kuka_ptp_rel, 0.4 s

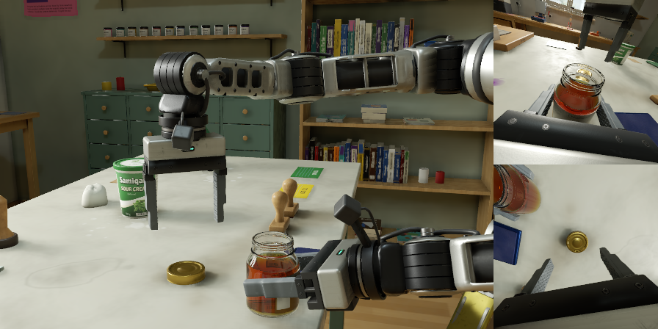R joints 85 25 -78 50 -100 94 -55, 598 -226 93, 0 0 -100, 98 -17 0, 88. L joints 68 23 -100 86 -41 -13 -65, 544 -87 43, 55 -80 -24, -82 -57 0, 69. Torso joints 350. Camera 863 429 325, -48 -85 -21, -87 49 -1

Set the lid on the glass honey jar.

R: PTP_REL {A1 -4.37, A2 -1.97, A3 -1.19, A4 -3.37, A5 -1.29, A6 -5.40, A7 -1.25}
L: GRIP(59.3)
